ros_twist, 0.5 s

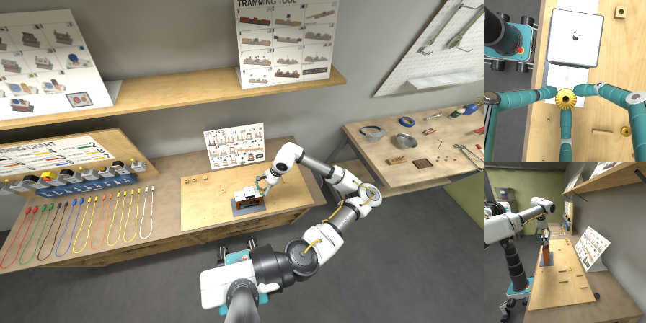R 372 -201 225, 0 24 -97, 92 -37 -9, 25, tips 0 -18 199, 17 9 200, -16 11 200. Base. Camera 50 -25 1077, 53 -11 -84, -21 -98 0

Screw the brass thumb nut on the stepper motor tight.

twist: {linear: {x: 0.000, y: 0.000, z: -0.001}, angular: {x: 0.00, y: 0.52, z: -2.09}}
gripper: {position: 0.008}
thumb: {thumb_x: 0.000, thumb_y: 0.013, thumb_z: -0.005}
index: {index_x: -0.014, index_y: -0.007, index_z: -0.005}
middle: {middle_x: 0.016, middle_y: -0.010, middle_z: -0.006}
cmd_vel: {linear: {x: 0.000, y: 0.000}, angular: {z: 0.000}}
